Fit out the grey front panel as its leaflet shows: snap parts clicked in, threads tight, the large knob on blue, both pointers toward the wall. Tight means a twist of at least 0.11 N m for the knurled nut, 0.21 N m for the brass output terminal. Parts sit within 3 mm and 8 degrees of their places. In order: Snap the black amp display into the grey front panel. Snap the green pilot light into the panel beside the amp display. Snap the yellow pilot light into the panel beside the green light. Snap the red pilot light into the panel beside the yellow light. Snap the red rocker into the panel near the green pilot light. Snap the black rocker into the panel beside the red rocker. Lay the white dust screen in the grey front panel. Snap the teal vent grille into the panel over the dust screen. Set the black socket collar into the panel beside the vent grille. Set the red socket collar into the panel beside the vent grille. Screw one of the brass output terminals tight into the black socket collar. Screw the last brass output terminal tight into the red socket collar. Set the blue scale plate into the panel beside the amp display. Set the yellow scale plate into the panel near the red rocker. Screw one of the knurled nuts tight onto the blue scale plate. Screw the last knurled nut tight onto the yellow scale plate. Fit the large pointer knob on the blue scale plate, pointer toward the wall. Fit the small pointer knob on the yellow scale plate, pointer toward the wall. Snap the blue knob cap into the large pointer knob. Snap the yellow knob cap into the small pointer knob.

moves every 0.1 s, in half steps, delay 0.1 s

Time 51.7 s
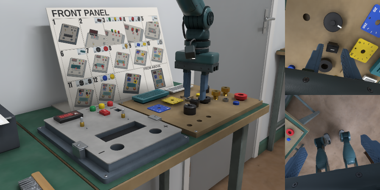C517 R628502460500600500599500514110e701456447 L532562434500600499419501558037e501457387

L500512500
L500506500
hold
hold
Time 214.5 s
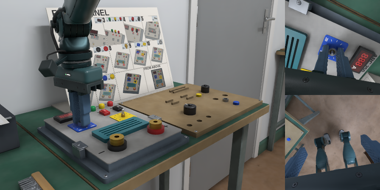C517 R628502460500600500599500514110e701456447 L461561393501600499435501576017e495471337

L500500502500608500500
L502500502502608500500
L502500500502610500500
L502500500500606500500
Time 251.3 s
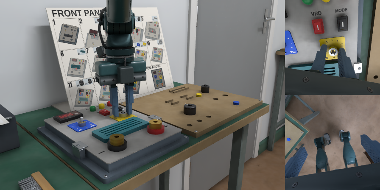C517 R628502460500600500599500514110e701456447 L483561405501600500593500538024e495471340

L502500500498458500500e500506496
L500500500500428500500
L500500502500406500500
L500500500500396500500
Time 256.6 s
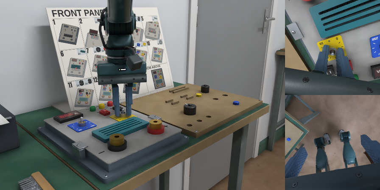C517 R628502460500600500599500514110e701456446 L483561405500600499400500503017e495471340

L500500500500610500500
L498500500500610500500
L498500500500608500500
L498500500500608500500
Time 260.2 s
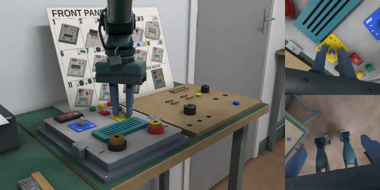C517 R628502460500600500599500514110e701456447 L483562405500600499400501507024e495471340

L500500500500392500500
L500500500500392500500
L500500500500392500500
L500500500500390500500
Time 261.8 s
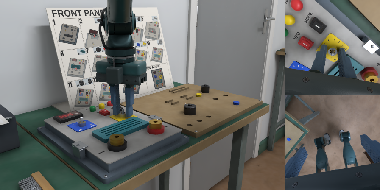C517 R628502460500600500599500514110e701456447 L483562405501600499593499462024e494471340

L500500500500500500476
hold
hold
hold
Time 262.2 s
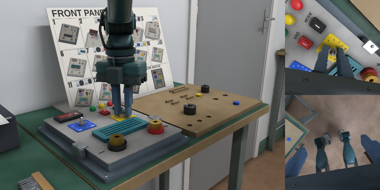C517 R628502460500600500599500514110e701456447 L483562405501600499593499462017e494471340

hold
hold
L498500500500530500500
L498500500500562500500
L498500500500584500500
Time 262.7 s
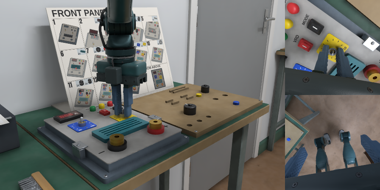C517 R629502460500600500599500514110e701456447 L483562405501600499582499442017e494471340

L498500500502600500500
L498500500502608500500
L498500500500610500500
L498500500500610502500
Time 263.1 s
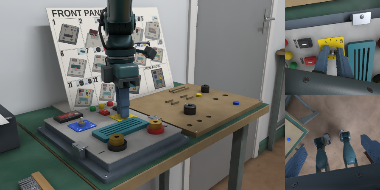C517 R628502460500600500599500514110e701456447 L483562405501600499516499401017e494471340

L498500500500610502500
L498500500500608500500
L498500500500608500500
L498500500500608500500e500506498
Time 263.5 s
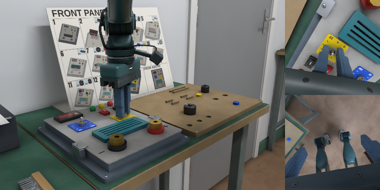C517 R628502460500600500599500514110e701456447 L483562405501600499438500421017e494471340

L498500500502610500500
L498500500502610500500
L498500500500608500500
L498500500500608500500
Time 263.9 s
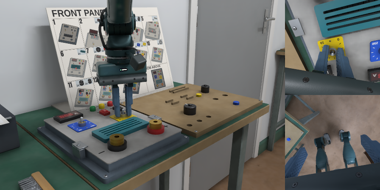C517 R628502460500600500599500514110e701456447 L483562405501600499400501493017e494471340

L500500500502608500500
L500500500502610500500
L500500500500610502500
L500500500500610502500
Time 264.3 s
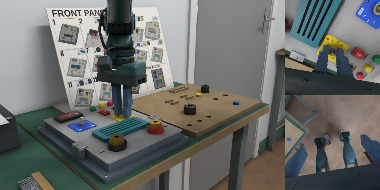C517 R628502460500600500599500514110e701456447 L483562405501600499427501569017e495471340

L500500500500608500500
L500500500500608500500e500506496
L500500500500608500500
L500500500500610500500
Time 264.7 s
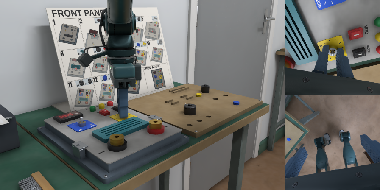C517 R628502460500600500599500514110e701456447 L483562405500600499501501600017e494472340

L500500500500610500500
L500500500500610500500
L500500500500606500500
L500500500500592500500
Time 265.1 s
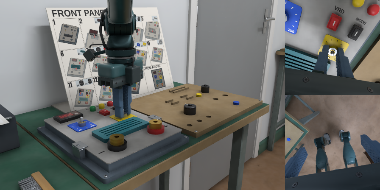C517 R628502460500600500599500514110e701456447 L483562405500600499575501567017e494472340

L500500500500570500500
L500500500500540500500
hold
L500500500500502500500
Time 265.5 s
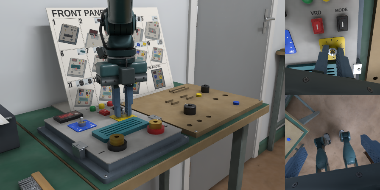C517 R628502460500600500599500514110e701456447 L483562405500600499592500538017e494472340

hold
L500500500500500500510
L500500500500500500507
hold
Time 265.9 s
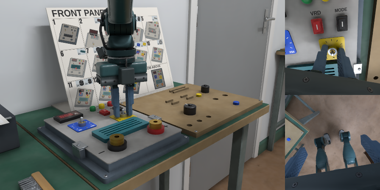C517 R628502460500600500599500514110e701456447 L483562405500600499593500538024e494472340

hold
L500500500500496500500
L500500500500472500500
L500500500500442500500
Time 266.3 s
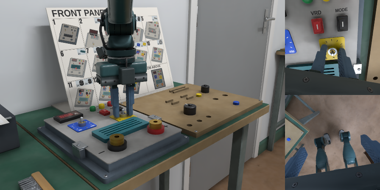C517 R628502460500600500599500514110e701456447 L483562405500600499589500546024e494471340

L500500500500416500500
L500500500500398500500e500508496
L500500500500392500500
L500500500500392500500
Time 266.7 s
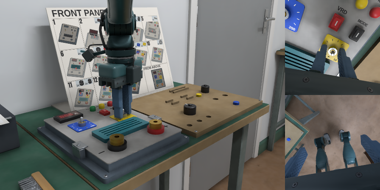C517 R628502460500600500599500514110e701456447 L483562405500600499536501593024e494472339

L500500500500392500500
L500500500500390500500
L500500500500392500500
L500500500500390500500
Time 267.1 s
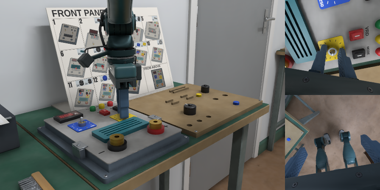C517 R628502460500600500599500514110e701456447 L483562405500600499456501590024e494472340

L500500500500390500500
L500500500500392500500
L500500500500392500500
L500500500500392500500
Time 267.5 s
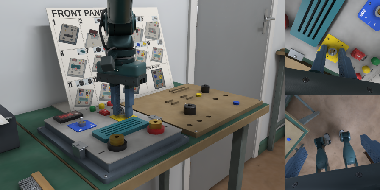C517 R628502460500600500599500514110e701456447 L483562405500600499404500528024e495471340

L500500500500390500500
L500500500500390500500e500506498
L500500500500392500500
L500500500500392500500
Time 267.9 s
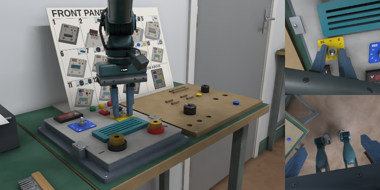C517 R628503460500600500599500514110e701456447 L483562405500600499414500448024e495471340

L500500500500392500500
L500500500500392498500
L500500500500390498500
L500500500500390500500
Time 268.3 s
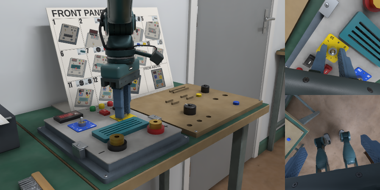C517 R628502460500600500599500514110e701456447 L483562405501600499481499402024e494471340

L500500500500392502500
L500500500500392500500
L500500500500392500500
L500500500500394500500e500504498
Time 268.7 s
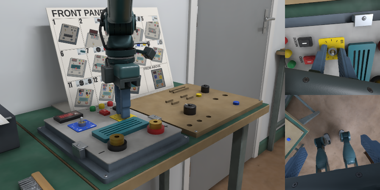C517 R628502460500600500599500514110e701456447 L483562405500600499559499419024e495470340

L500500500500408500500
L500500500500428500500
L500500500500460500500
hold
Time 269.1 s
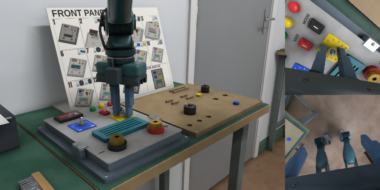C517 R628502460500600500599500514110e701456447 L483562405500600499592499461024e494471340

hold
L500500500500500500476
hold
hold
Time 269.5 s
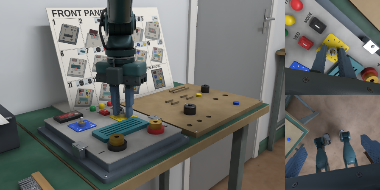C517 R628502460500600500599500514110e701456447 L483562405501600499592499462018e495471340

hold
hold
hold
L498500500500528500500
L498500500500558500500
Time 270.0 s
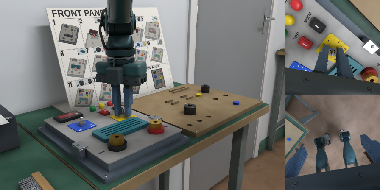C517 R628502460500600500599500514110e701456447 L483562405501600499589499454017e494471340

L498500500500584500500
L498500500500600500500
L498500500500608500500
L498500500500610500500
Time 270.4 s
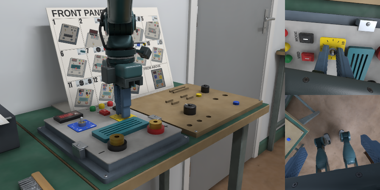C517 R628502460500600500599500514110e701456447 L483562405501600499537499407017e494471340

L498500500502610500500
L498500500502610500500
L498500500500608500500
L498500500500608502500
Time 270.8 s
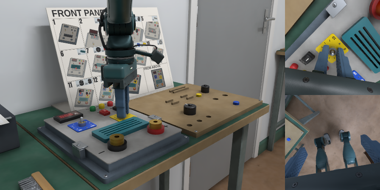C517 R628502460500600500599500514110e701456447 L483562405501600499456500410017e494471340

L498500500500608502500e500506496
L498500500500608500500
L498500500500610500500
L498500500500610500500
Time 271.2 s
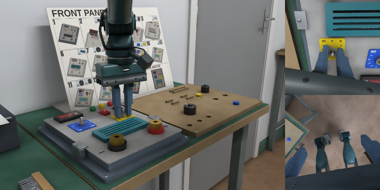C517 R628502460500600500599500514110e701456447 L483562405501600499404500472017e494471340

L498500500500608500500
L500500500502608500500
L500500500502610500500
L500500500500610500500
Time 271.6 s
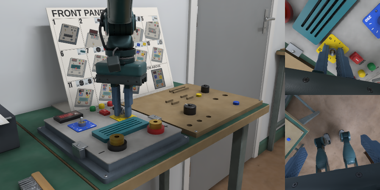C517 R628502460500600500599500514110e701456447 L483562405501600500414501552017e494471340

L500500500500608500500
L500500500500608500500
L500500500500610500500
L500500500500610500500e500508496
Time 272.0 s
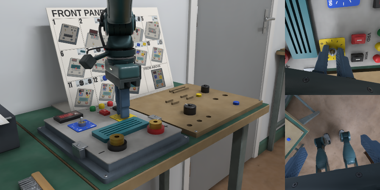C517 R628502460500600500599500514110e701456447 L483562405501600499480501598017e494471340

L500500500500608500500
L500500500500606500500
L500500500500592500500
L500500500502570500500
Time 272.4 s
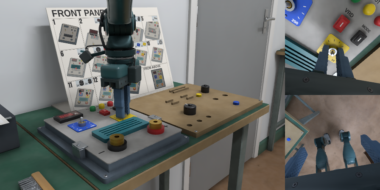C517 R628502460500600500599500514110e701456447 L483562405500600499554501584016e494472340

L500500500502538500500
L500500500500514500500
hold
hold
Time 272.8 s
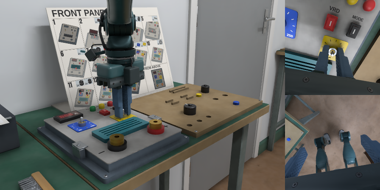C517 R628502460500600500599500514110e701456447 L483562405501600499568500573016e494472340

L500500500500536500500
L500500500500566500500
L500500500500550500500
hold
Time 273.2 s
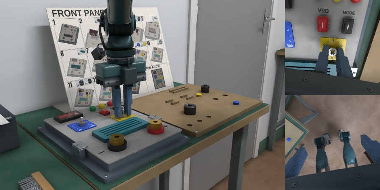C517 R628502460500600500599500514110e701456447 L483562405501600499587500549016e494472340

hold
L500500500500502500500
L500500500500502500510
L500500500500502500508
hold
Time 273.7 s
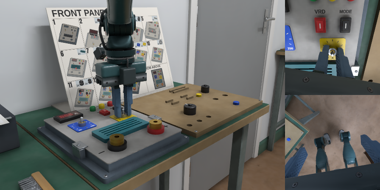C517 R628502460500600500599500514110e701456447 L483562405501600499588500548021e494472340

hold
L500500500500494500500
L500500500500458500500
L500500500500420500500
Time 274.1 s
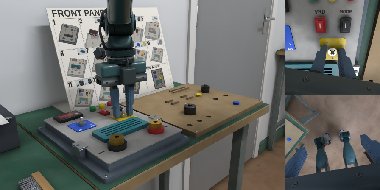C517 R628502460500600500599500514110e701456447 L483562405501600499585500553024e494472340

L500500500500402500500
L500500500500394500500
L500500500500392500500
L500500500500392500500e500504498
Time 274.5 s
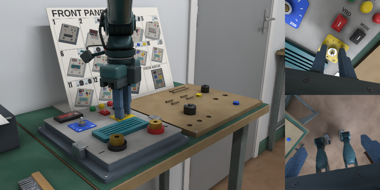C517 R628502460500600500599500514110e701456447 L483562405501600500526500597024e494471340

L500500500500396500500
L500500500500406500500
L500500498498444500500
L500500500500482500500
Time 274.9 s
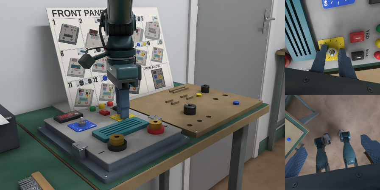C517 R628502460500600500599500514110e701456447 L483562405500600500455501590024e494472340

L500500500500498500500
L500500500500500500476
hold
hold
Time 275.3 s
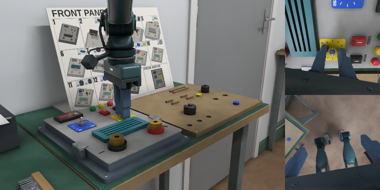C517 R628502460500600500599500514110e701456447 L483562405500600499452501588017e494472340

hold
hold
hold
L500500500500532500500
L500500500500558500500
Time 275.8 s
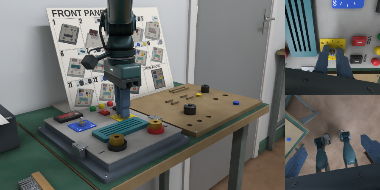C517 R628502460500600500599500514110e701456447 L483562405500600499460501592016e494472340

L500500500500544500500
L500500500500518500500
hold
hold
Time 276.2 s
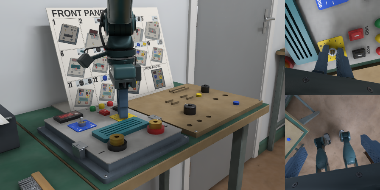C517 R628502460500600500599500514110e701456447 L483562405500600499479501598017e494472340

L500500500500502500510
L500500500500502500508
hold
hold
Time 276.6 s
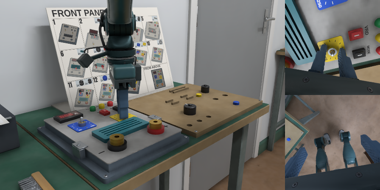C517 R628502460500600500599500514110e701456447 L483562405500600499479501598025e494472340

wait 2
L500484500
L502468502500500500522
L514466505
L531476512
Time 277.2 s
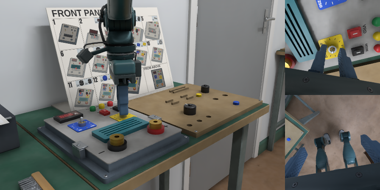C517 R628502460500600500599500514110e701456447 L484557406500600499479501598033e495470338

L554484522500498500500
L575488530500496500500
L587494536500496500500
L589498535500496500500
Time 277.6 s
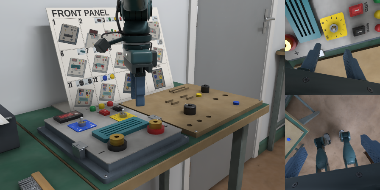C517 R628502460500600500599500514110e701456447 L497554411500600500478500597047e494473341

L589502535500496500500
L587506536500496498500
L583510534500496498500
L575514530
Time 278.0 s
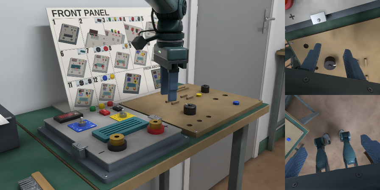C517 R628502460500600500599500514110e701456447 L517555419500600500475500597047e491483351

L556516522500498500500
L533516514
L517512507
hold
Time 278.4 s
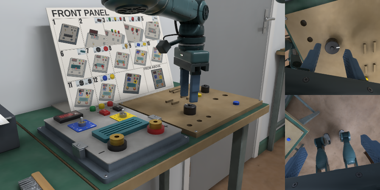C517 R628502460500600500599500514110e701456447 L527558423500600499473501596047e491490358

hold
hold
L498514500
L498530500
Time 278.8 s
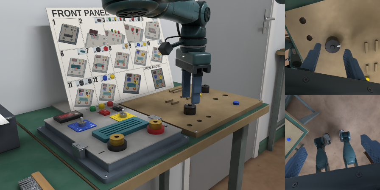C517 R628502460500600500599500514110e701456447 L527559423500600499473501596047e491490358

L500532500
L500526498
L500516500
L500508500
